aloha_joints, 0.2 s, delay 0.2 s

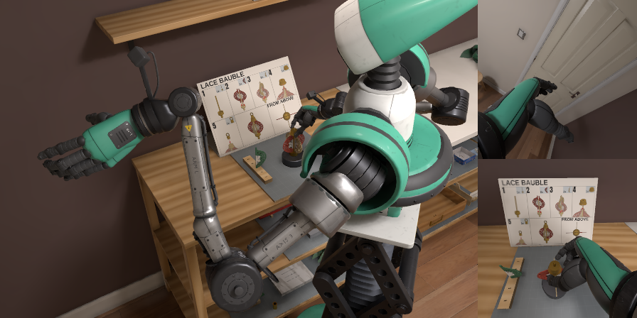R joints -50 31 28 124 19 -36 80, 326 -439 951, 50 31 -81, 54 -84 1, 24, tips 16 20 125, 15 73 126, 6 44 72, -10 41 62, -21 39 56. L joints 43 45 5 127 12 -105 112, 479 411 1441, 95 -9 -31, -6 -99 10, 96, tips 15 12 123, 21 -106 124, 4 -106 125, -13 -107 122, -28 -104 102. Torso joints 414. Base. Camera -84 892 1875, 35 -72 -60, -92 -39 -6
[0.746, 0.789, 0.085, 2.216, 0.212, -1.834, 1.959, 1.00, 0.015, 0.012, 0.123, 0.021, -0.106, 0.124, 0.004, -0.106, 0.125, -0.013, -0.107, 0.122, -0.028, -0.104, 0.102, -0.869, 0.543, 0.489, 2.165, 0.323, -0.635, 1.393, 0.25, 0.016, 0.020, 0.125, 0.015, 0.073, 0.126, 0.006, 0.044, 0.072, -0.010, 0.041, 0.062, -0.021, 0.039, 0.056, 0.414, 0.000, 0.000, 0.000]

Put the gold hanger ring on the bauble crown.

[0.746, 0.789, 0.085, 2.216, 0.212, -1.834, 1.959, 1.00, 0.015, 0.012, 0.123, 0.021, -0.106, 0.124, 0.004, -0.106, 0.125, -0.013, -0.107, 0.122, -0.028, -0.104, 0.102, -0.872, 0.544, 0.494, 2.171, 0.327, -0.640, 1.393, 0.24, 0.015, 0.020, 0.125, 0.015, 0.073, 0.126, 0.006, 0.044, 0.074, -0.010, 0.041, 0.066, -0.021, 0.039, 0.059, 0.414, 0.000, 0.000, 0.000]
